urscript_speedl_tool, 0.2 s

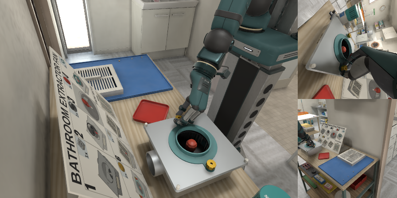R 114 395 397, -45 89 4, -8 0 -100, 15, tips 14 31 124, 22 61 125, 4 61 125. Base. Camera 496, 3 64 77, 100 -5 0

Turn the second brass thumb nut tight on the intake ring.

speedl(in_tool([-0.009, -0.004, 0.005, 0.37, 1.29, 1.61]), a=5)
rq_move(254)
set_thumb([-0.001, -0.005, -0.002])
set_index([-0.003, 0.002, -0.004])
set_middle([0.000, 0.000, 0.000])
set_base([0.000, 0.000, 0.00])
